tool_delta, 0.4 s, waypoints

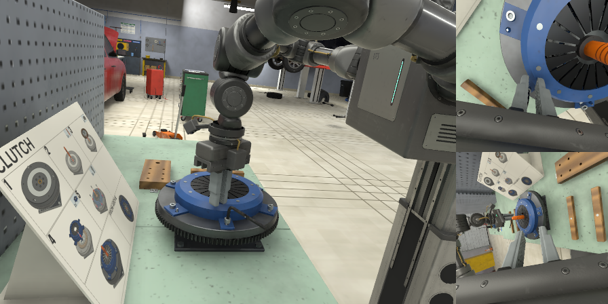R 14 87 1063, -25 58 -77, -15 76 63, 24. L 13 276 584, 0 100 0, 70 0 71, 12. Base. Camera 406, 3 29 96, 99 -12 0

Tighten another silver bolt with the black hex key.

R500500500 L484528500494511500488 B500500500
